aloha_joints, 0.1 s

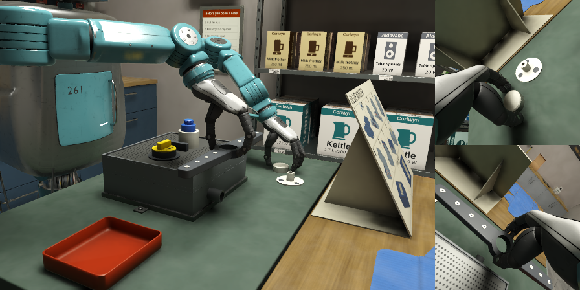R joints 99 22 -92 87 -124 74 -110, 613 -74 148, 0 0 -100, 100 0 0, 50, tips 16 15 124, 24 81 125, 6 79 125. L joints 95 43 -109 84 54 -45 63, 628 258 21, 0 0 -100, -100 0 0, 59, tips 15 -9 124, 24 -84 126, 7 -84 125. Torso joints 271. Base. Camera 932 -725 348, -45 85 -26, 88 47 3
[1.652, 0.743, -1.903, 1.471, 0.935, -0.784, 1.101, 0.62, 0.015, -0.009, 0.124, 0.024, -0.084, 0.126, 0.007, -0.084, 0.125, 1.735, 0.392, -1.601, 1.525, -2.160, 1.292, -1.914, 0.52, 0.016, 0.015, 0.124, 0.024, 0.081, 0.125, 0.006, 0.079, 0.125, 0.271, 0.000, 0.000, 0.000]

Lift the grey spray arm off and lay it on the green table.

[1.697, 0.766, -1.885, 1.527, 0.969, -0.834, 1.078, 0.68, 0.015, -0.007, 0.124, 0.024, -0.087, 0.126, 0.007, -0.087, 0.125, 1.670, 0.384, -1.622, 1.352, -2.183, 1.152, -2.021, 0.37, 0.016, 0.034, 0.122, 0.023, 0.071, 0.125, 0.006, 0.069, 0.123, 0.271, 0.000, 0.000, 0.000]
